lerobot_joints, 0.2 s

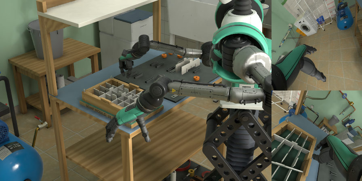R joints 20 27 -20 102 0 -85 55, 532 -280 927, 6 -1 -100, 82 -56 5, 6, tips 15 32 125, 16 62 126, 6 44 74, -10 40 66, -21 39 59. L joints 88 119 -90 129 82 -50 13, 336 449 1069, 0 0 -100, -100 0 0, 96, tips 15 12 123, 21 -106 124, 4 -106 125, -13 -107 122, -28 -104 102. Torso joints 352. Base. Camera 46 1548 1833, 21 -86 -47, -98 -22 -3
{"right_j1.pos": 20.3, "right_j2.pos": 27.3, "right_j3.pos": -19.6, "right_j4.pos": 101.8, "right_j5.pos": 0.2, "right_j6.pos": -85.0, "right_j7.pos": 54.7, "right_grip.pos": 6, "right_thumb_x.pos": 14.7, "right_thumb_y.pos": 31.9, "right_thumb_z.pos": 124.7, "right_index_x.pos": 15.6, "right_index_y.pos": 61.7, "right_index_z.pos": 126.0, "right_middle_x.pos": 6.4, "right_middle_y.pos": 43.7, "right_middle_z.pos": 74.3, "right_ring_x.pos": -9.7, "right_ring_y.pos": 40.2, "right_ring_z.pos": 65.8, "right_little_x.pos": -21.0, "right_little_y.pos": 39.0, "right_little_z.pos": 59.4, "left_j1.pos": 88.2, "left_j2.pos": 119.2, "left_j3.pos": -89.6, "left_j4.pos": 128.9, "left_j5.pos": 82.1, "left_j6.pos": -50.1, "left_j7.pos": 12.7, "left_grip.pos": 100, "left_thumb_x.pos": 15.1, "left_thumb_y.pos": 12.0, "left_thumb_z.pos": 123.1, "left_index_x.pos": 21.1, "left_index_y.pos": -105.7, "left_index_z.pos": 124.2, "left_middle_x.pos": 4.0, "left_middle_y.pos": -106.2, "left_middle_z.pos": 125.3, "left_ring_x.pos": -12.5, "left_ring_y.pos": -106.9, "left_ring_z.pos": 121.5, "left_little_x.pos": -28.1, "left_little_y.pos": -104.4, "left_little_z.pos": 102.2, "t1.pos": 352.0, "forward.pos": 0.0, "left.pos": 0.0, "turn_left.pos": 0.0}

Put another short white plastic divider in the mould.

{"right_j1.pos": 12.8, "right_j2.pos": 34.5, "right_j3.pos": -13.5, "right_j4.pos": 109.1, "right_j5.pos": 5.9, "right_j6.pos": -84.7, "right_j7.pos": 53.5, "right_grip.pos": 6, "right_thumb_x.pos": 14.7, "right_thumb_y.pos": 32.5, "right_thumb_z.pos": 124.8, "right_index_x.pos": 15.0, "right_index_y.pos": 61.4, "right_index_z.pos": 126.1, "right_middle_x.pos": 6.6, "right_middle_y.pos": 43.7, "right_middle_z.pos": 73.8, "right_ring_x.pos": -9.7, "right_ring_y.pos": 40.2, "right_ring_z.pos": 66.0, "right_little_x.pos": -20.7, "right_little_y.pos": 39.1, "right_little_z.pos": 59.3, "left_j1.pos": 88.2, "left_j2.pos": 119.2, "left_j3.pos": -89.6, "left_j4.pos": 128.9, "left_j5.pos": 82.1, "left_j6.pos": -50.1, "left_j7.pos": 12.7, "left_grip.pos": 100, "left_thumb_x.pos": 15.1, "left_thumb_y.pos": 12.0, "left_thumb_z.pos": 123.1, "left_index_x.pos": 21.1, "left_index_y.pos": -105.7, "left_index_z.pos": 124.2, "left_middle_x.pos": 4.0, "left_middle_y.pos": -106.2, "left_middle_z.pos": 125.3, "left_ring_x.pos": -12.5, "left_ring_y.pos": -106.9, "left_ring_z.pos": 121.5, "left_little_x.pos": -28.1, "left_little_y.pos": -104.4, "left_little_z.pos": 102.2, "t1.pos": 351.6, "forward.pos": 0.1, "left.pos": 0.1, "turn_left.pos": 0.0}
